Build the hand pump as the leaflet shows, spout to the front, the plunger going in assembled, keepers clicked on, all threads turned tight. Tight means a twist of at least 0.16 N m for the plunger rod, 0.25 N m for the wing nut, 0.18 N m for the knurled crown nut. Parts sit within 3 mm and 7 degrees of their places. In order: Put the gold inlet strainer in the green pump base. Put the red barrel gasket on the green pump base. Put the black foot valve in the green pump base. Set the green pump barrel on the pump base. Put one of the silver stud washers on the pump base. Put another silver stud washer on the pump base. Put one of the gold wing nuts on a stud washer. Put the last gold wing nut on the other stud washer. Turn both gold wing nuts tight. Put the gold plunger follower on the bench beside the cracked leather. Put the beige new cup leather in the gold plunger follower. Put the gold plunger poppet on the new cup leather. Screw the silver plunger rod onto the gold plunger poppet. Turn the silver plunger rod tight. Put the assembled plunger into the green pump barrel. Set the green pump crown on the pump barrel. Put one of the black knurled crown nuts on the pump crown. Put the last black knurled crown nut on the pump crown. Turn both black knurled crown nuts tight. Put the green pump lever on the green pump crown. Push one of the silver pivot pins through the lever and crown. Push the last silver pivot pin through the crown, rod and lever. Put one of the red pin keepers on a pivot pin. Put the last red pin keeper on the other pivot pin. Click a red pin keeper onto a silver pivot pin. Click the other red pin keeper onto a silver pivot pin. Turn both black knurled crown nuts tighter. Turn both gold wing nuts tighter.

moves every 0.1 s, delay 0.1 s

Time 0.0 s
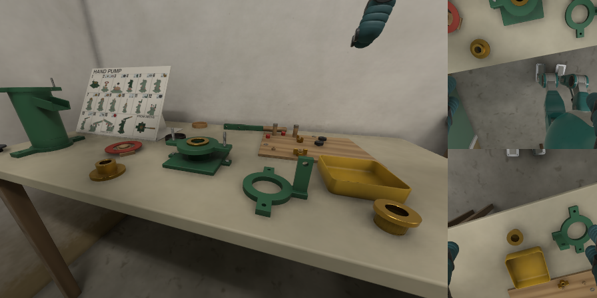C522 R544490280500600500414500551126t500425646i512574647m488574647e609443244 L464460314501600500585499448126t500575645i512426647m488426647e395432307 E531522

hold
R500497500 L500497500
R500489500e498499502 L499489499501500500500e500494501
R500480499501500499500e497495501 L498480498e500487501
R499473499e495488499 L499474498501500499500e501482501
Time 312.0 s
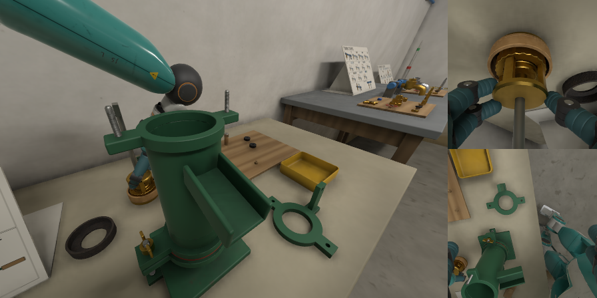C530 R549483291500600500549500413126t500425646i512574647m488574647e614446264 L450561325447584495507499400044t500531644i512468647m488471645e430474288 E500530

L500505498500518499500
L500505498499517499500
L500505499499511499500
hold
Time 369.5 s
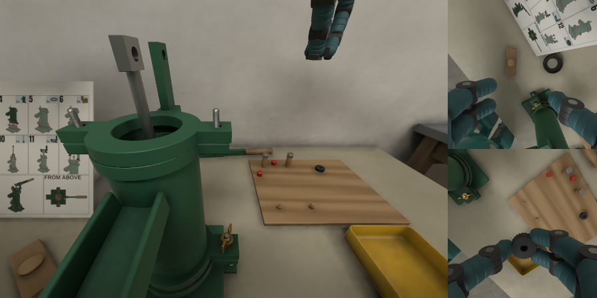C530 R529496310500600502553499585015t500483644i512515646m488515646e596449277 L416485299500600500556500583052t500535645i512467646m488465646e374431237 E500530

R453467477500483499500e463478511
R448477476500483500500 Le501500500
R445488477499484500500
R443494477500485500500
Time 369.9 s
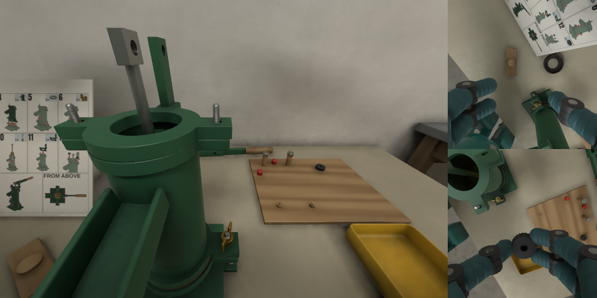C530 R507482300500600502529498596015t500483644i512515646m488515646e580439282 L416484299500600500557500582052t500535645i512467646m488465646e374430237 E500530

R442502476500486500500
R442505477500486500500
R444511478500486500500
R448520479501486500500
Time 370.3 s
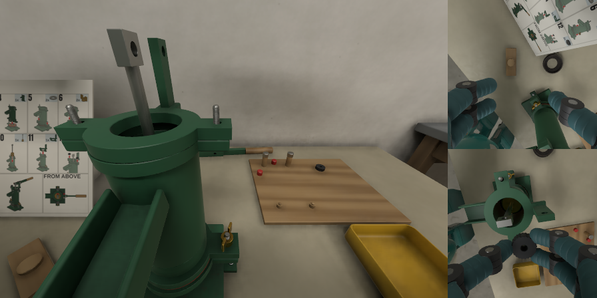C530 R479484288501600501504499600015t500483644i512515646m488515646e551438284 L416484299500600500557500582052t500535645i512467646m488465646e374430237 E500530

R463532485501488500500
R479541492500491500500
R491538497500495500500
R497527499500497501500
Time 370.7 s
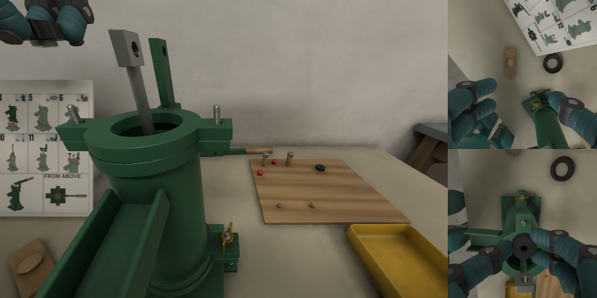C530 R467498284501600502491498600015t500483644i512515646m488515646e541444284 L416484299500600500557500582052t500535645i512467646m488465646e374430237 E500530

R500514499
hold
hold
hold
hold
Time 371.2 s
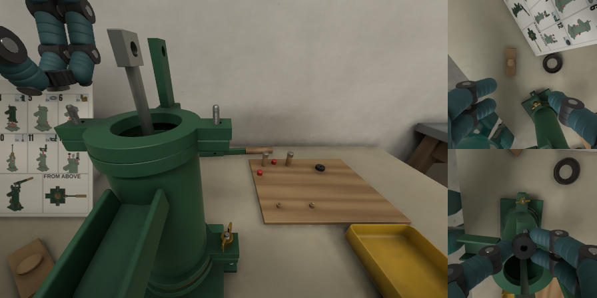C530 R467503283500600502489498599015t500483644i512515646m488515646e541448285 L416484299500600500557500582052t500535645i512467646m488465646e374430236 E500530

R500502501
R500504502
R500505502
R499505502500500499500
R499505501
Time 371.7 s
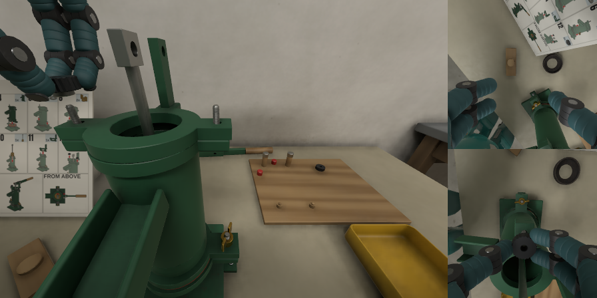C530 R467504284500600502489498599015t500483644i512515646m488515646e541449286 L416484299500600500557500582052t500535645i512467646m488465646e374430237 E500530

R500504500
R500504500
R500505501
R500506500
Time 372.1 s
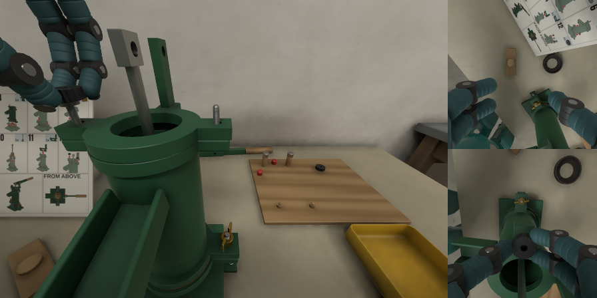C530 R467506284501600502489498599015t500483644i512515646m488515646e540450286 L416484299500600500557500582052t500535645i512467646m488465646e374430237 E500530

R500506500
R500505500
R501503500
hold
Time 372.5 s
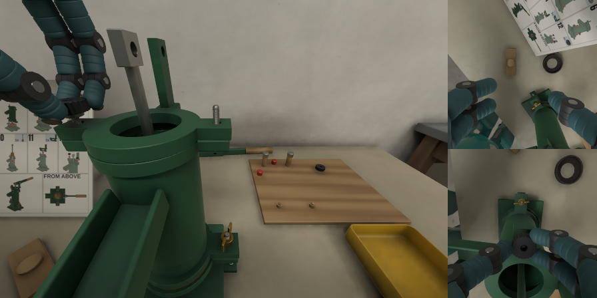C530 R467509284501600502489498599015t500483645i512515646m488515646e540451286 L416484299500600500557500582052t500535645i512467646m488465646e374430237 E500530

Rm500494498
hold
Rt500508497i500493497m500495498
Rt500503499i500498499m500498499
Rt500499500i500501500m500501500
Rt500498500i500502500m500502500
Rt500497500i500503500m500503500
Rt500496500i500504500m500504500
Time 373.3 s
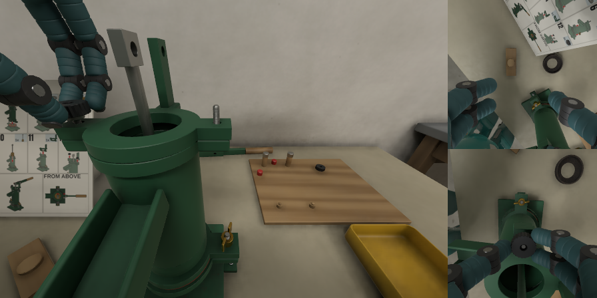C530 R467509284501600502489498599019t500481645i512517646m488516646e540451286 L416484299500600500557500582052t500535645i512467646m488465646e374430237 E500530

Rt500491500i500510500m500509500
Rt500493500
Ri500506500m500507500
hold
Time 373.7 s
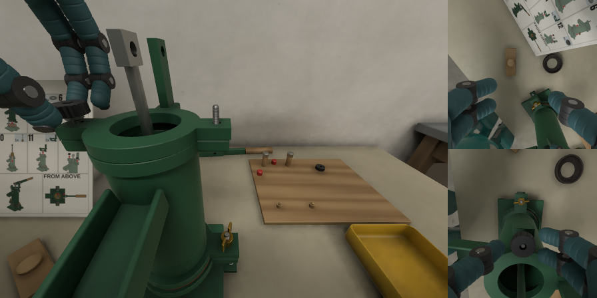C530 R467509284501600502489498599036t500473645i512526646m488525646e540451286 L416484299500600500557500582052t500535645i512467646m488465646e374430237 E500530

Rt500499501m500502501
hold
hold
R499489500
R500476500
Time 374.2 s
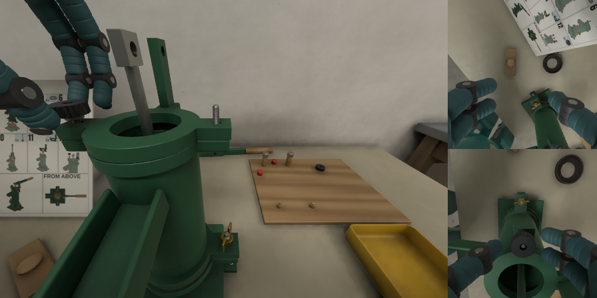C530 R467509284501600502489498599038t500472646i512527646m488527647e540451286 L416484299500600500557500582052t500535645i512467646m488465646e374430236 E500530

R504462502500502500500e505476496
R511455506500504501500
R526458515500509501500
R539466523500513500500
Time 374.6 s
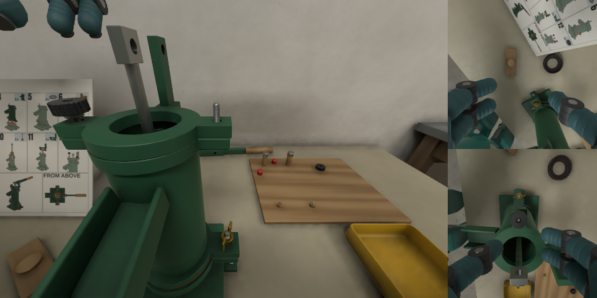C530 R473489288500600502496498600038t500472646i512527646m488527647e546440285 L416484299500600500557500582052t500535645i512467646m488465646e374430237 E500530

R547476528499516500500
R550483530499518500500
R552487531500518500500
R552489531500518500500
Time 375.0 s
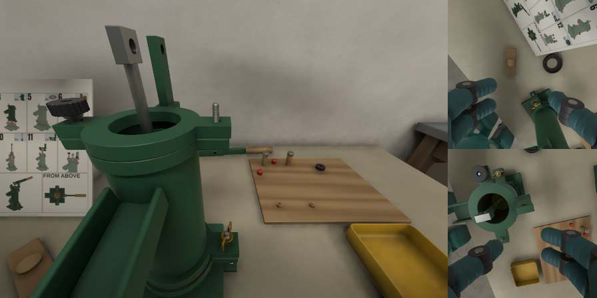C530 R492481299501600501519499598038t500472646i512527646m488527647e560437285 L416484299500600500557500582052t500535645i512467646m488465646e374430237 E500530

R552494531500518500500
R551500531500519500500
R550511531500520500500
R547522529500521500500e532510493
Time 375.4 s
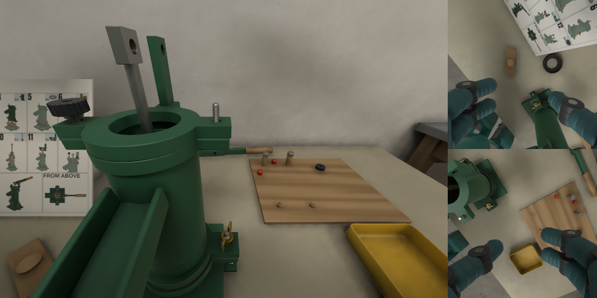C530 R515480313500600501546499589038t500472646i512527646m488527647e578438283 L416484299500600500557500582052t500535645i512467646m488465646e374430237 E500530

R542533526500520500500
R537540523500519500500
R534546521500518500500
R532548520501518501500
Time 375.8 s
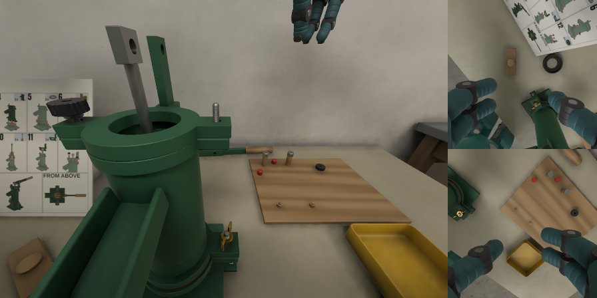C530 R533496324500600500571500571038t500472646i512527646m488527647e590445280 L416484299500600500557500582052t500535645i512467646m488465646e374430237 E500530

R531549519501518501500
R531548519500518500500
R532548519500518500500
R531549519500518500500
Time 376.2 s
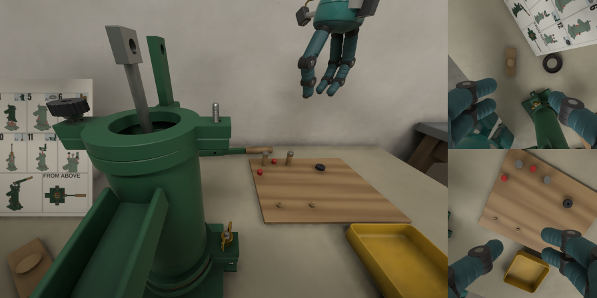C530 R547517332500600500588500548038t500472646i512527646m488527647e598456279 L416484299500600500557500582052t500535645i512467646m488465646e374430237 E500530

R531549519500517500500
R531549519501517500500
R531549519501518500500
R530548519500517500500
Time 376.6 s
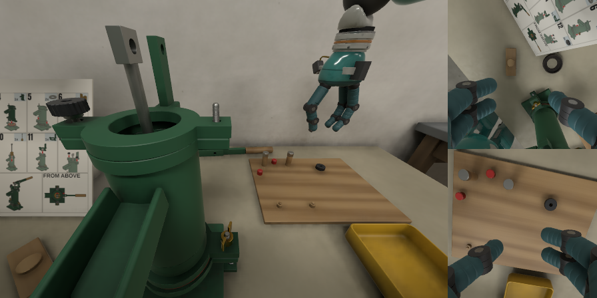C530 R561539340500600500597500523038t500472646i512527646m488527647e600467278 L416484299500600500557500582052t500535645i512467646m488465646e374430237 E500530

R526546517500515500500
R522543513501512500500
R513535508501507500500
R505525503
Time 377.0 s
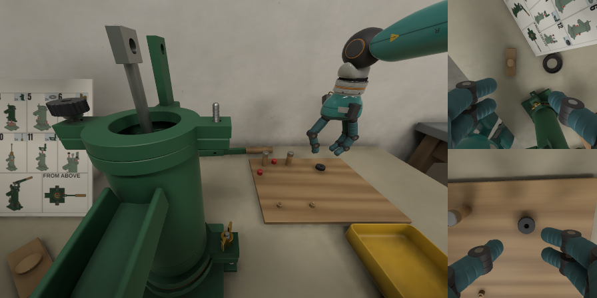C530 R572559347500600499600500502038t500472646i512527646m488527647e596479280 L416484299500600500557500582052t500535645i512467646m488465646e374430237 E500530

R500513501
hold
hold
hold
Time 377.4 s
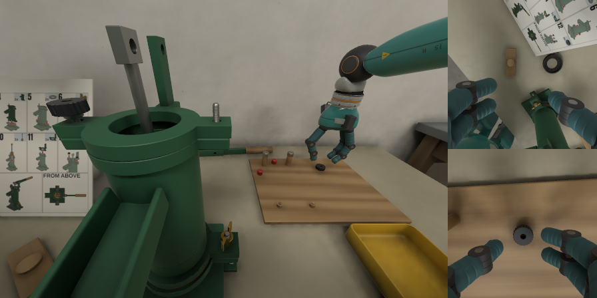C530 R572564347500600500600500501038t500472646i512527646m488527647e594483280 L416484299500600500557500582052t500535645i512467646m488465646e374430237 E500530

R500508499
R499516498
R499518498
R500515500
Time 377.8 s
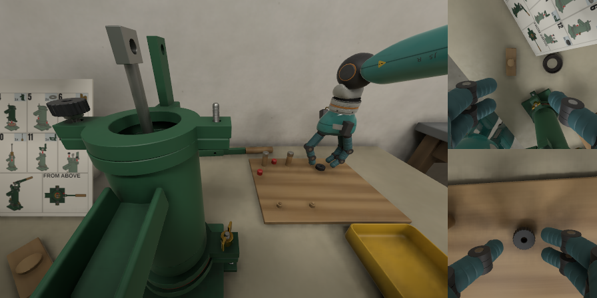C530 R572569346500600500600500501038t500472646i512527646m488527647e594485280 L416484299500600500557500582052t500535645i512467646m488465646e374430237 E500530

R500509500
hold
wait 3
Rt500509500i500492500m500491500
Rt500513500i500489500m500488500
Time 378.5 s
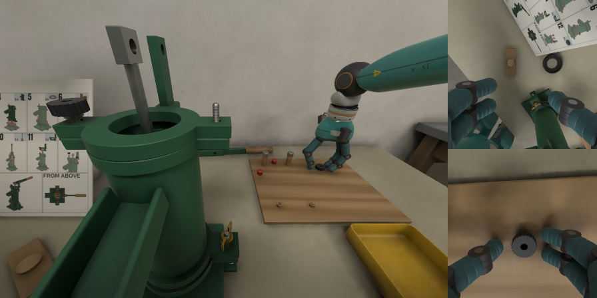C530 R572572346500600500600500501038t500472646i512527646m488527647e592487280 L416484299500600500557500582052t500535645i512467646m488465646e374430237 E500530

Rt500513500i500488501m500487500
Rt500503499i500498500m500497499
Rt500506497i500496498m500496498
Rt500511495i500492496m500493497
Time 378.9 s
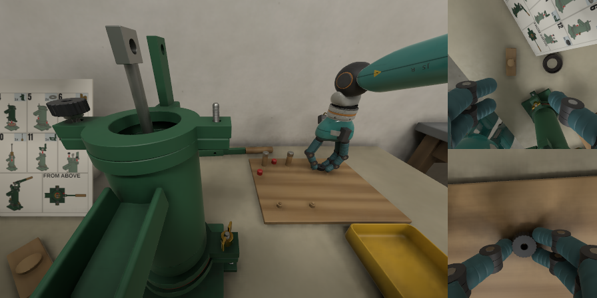C530 R572572347500600500600500501018t500482646i512518648m488517647e592487280 L416484299500600500557500582052t500535645i512467646m488465646e374430237 E500530

Rt500513495i500490496m500491497
hold
Ri500490497
hold
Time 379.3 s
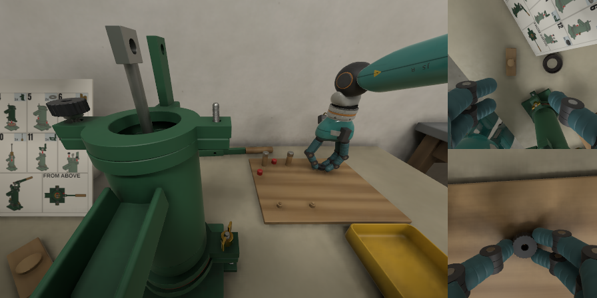C530 R572572346500600500600500501016t500484645i512518646m488516646e592487280 L416484299500600500557500582052t500535645i512467646m488465646e374430237 E500530

hold
R499489500500501500500
R497477498500502500500
R487467489500506500500
R476463479500511500500
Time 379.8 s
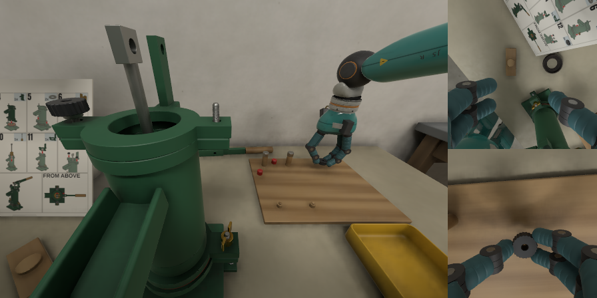C530 R569563344500600500600500497016t500484645i512518646m488516646e596481279 L416484299500600500557500582052t500535645i512467646m488465646e374430237 E500530

R469462473499515500500e513472496
R464463470499517500500
R462463469499518500500
R462465468498519500500
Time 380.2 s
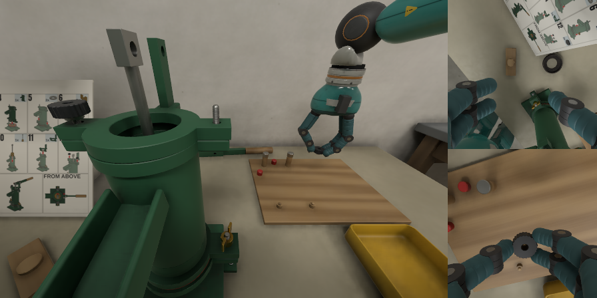C530 R556549334500600501597500476016t500484645i512518646m488516646e601473278 L416484299500600500557500582052t500535645i512467646m488465646e374430236 E500530

R461464468499519500500
R462464469499519499500
R462464469499519499500
R461464468499519500500
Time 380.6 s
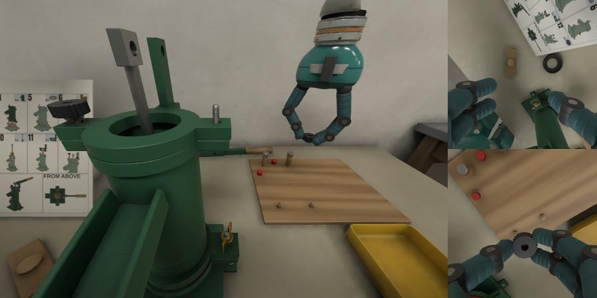C530 R539533320502600500586498449016t500484645i512518646m488516646e600464278 L416484299500600500557500582052t500535645i512467646m488465646e374430237 E500530

R462464468499518500500
R462465468499518500500
R462464468499519500500
R462464468499519499500
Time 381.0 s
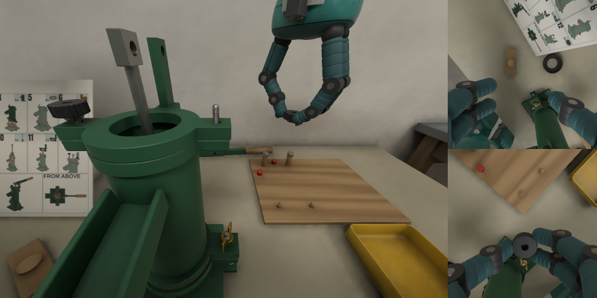C530 R522516306502600499569498428016t500484645i512518646m488516646e593456281 L416484299500600500557500582052t500535645i512467646m488465646e374430237 E500530

R461465468499519499500
R462467468500519500500e468473504
R463473469500518500500
R467482473499516499500i500489496
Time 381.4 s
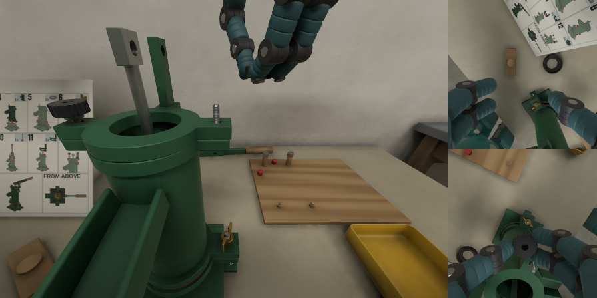C530 R504500290503600499543498410016t500484645i512518646m488516646e576442284 L416484299500600500557500582052t500535645i512467646m488465646e374430237 E500530

R480499484499510500500
R493513495
R500513500
R501505501500500500500
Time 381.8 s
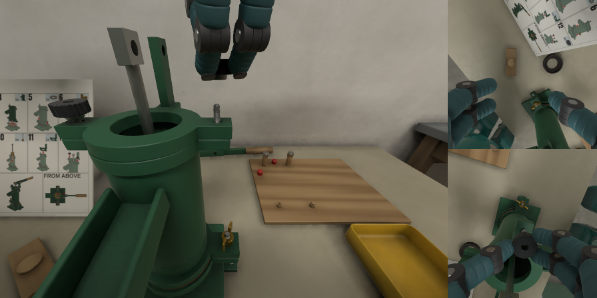C530 R498502285503600498534497406016t500484645i512518646m488516646e571442285 L416484299500600500557500582052t500535645i512467646m488465646e374430237 E500530

hold
hold
hold
R500502500
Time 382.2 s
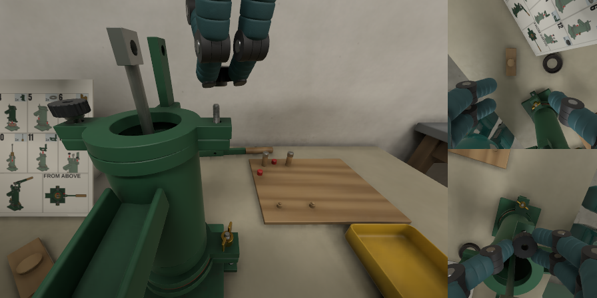C530 R498502286503600498534497406016t500484645i512518646m488516646e571442285 L416484299500600500557500582052t500535645i512467646m488465646e374430237 E500530

R499504500
R499505499
R499505499
R499505500
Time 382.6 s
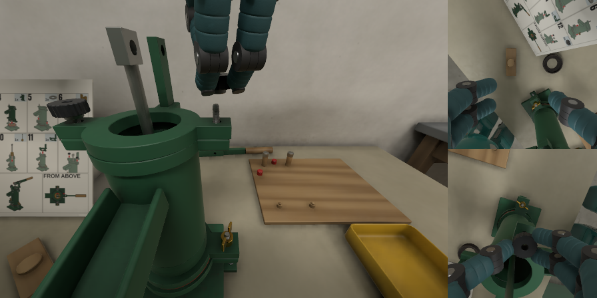C530 R498504285503600498534497406016t500484645i512518646m488516646e570443286 L416484299500600500557500582052t500535645i512467646m488465646e374430237 E500530

R499505500
R499504500
R500505500
R500505500
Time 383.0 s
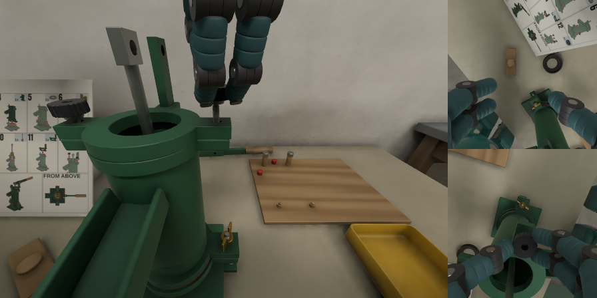C530 R498506285503600498534497406016t500484645i512518646m488516646e570444286 L416484299500600500557500582052t500535645i512467646m488465646e374430237 E500530

R500500500
hold
hold
hold
